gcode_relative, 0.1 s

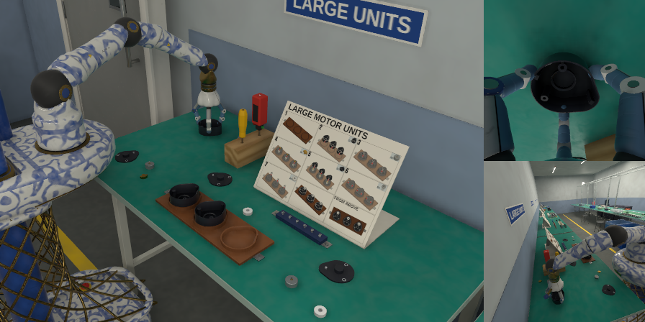R 650 19 32, -1 1 -100, 32 -95 -1, 78, tips 0 -49 146, 40 21 146, -40 22 146. Base. Camera -415 -1290 871, 59 62 -51, 73 -69 1

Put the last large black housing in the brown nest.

G91 G1 X0.2 Y0.2 Z0.8 A0.0 B0.0 C0.0 S62.9
M100 (index) 1.5 1.0 0.5
M100 (middle) -1.6 0.5 0.5
